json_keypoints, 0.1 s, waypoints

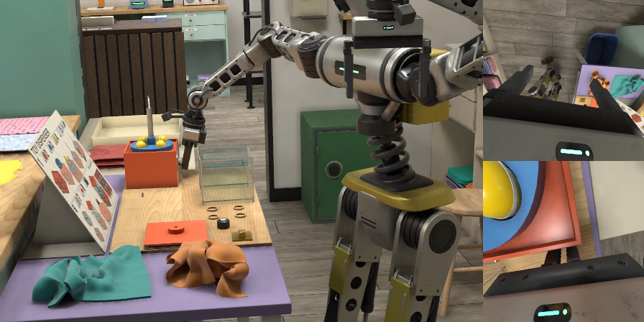R 246 -664 41, 21 -10 -97, -44 -90 0, 11. L 339 420 444, 0 0 -100, 84 -54 0, 110. Base. Camera 1163 1462 697, -45 -85 -27, -88 47 -4
{"right": {"points": [220.0, -652.0, 157.8, 252.5, -650.2, 41.3, 238.8, -677.9, 41.1]}, "left": {"points": [339.4, 420.5, 564.1, 394.3, 385.4, 444.2, 284.5, 455.0, 444.0]}, "base": [0.0, 0.0, 0.000]}

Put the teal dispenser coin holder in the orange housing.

{"right": {"points": [221.5, -652.4, 157.7, 251.8, -655.5, 41.1, 243.0, -673.4, 41.1]}, "left": {"points": [339.5, 420.5, 564.0, 394.4, 385.5, 444.1, 284.6, 455.1, 443.9]}, "base": [-0.5, 0.1, 0.000]}
